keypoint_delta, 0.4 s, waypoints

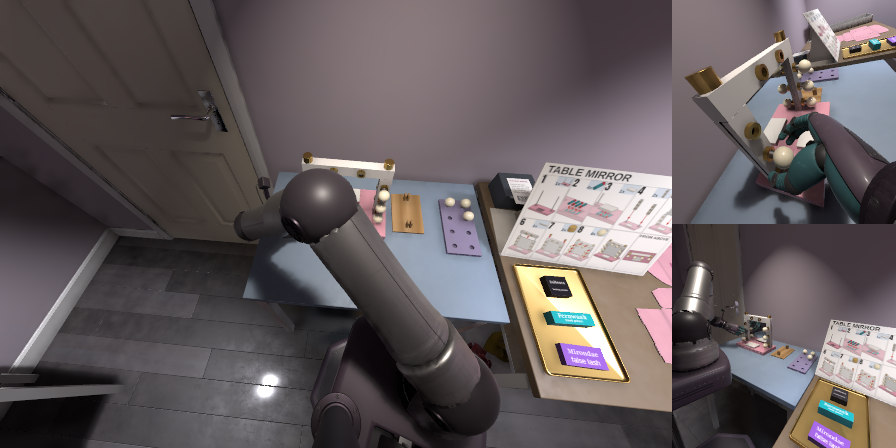R -84 629 484, 7 59 80, 100 -1 -9, 51, tips 15 14 124, 24 79 125, 6 80 125, -10 41 63, -21 39 57. Base. Camera 745, 0 85 53, 100 0 0

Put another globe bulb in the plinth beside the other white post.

R515466461509515485478516491t501509499i499497500m500496499r500499502l500500502 B500500500
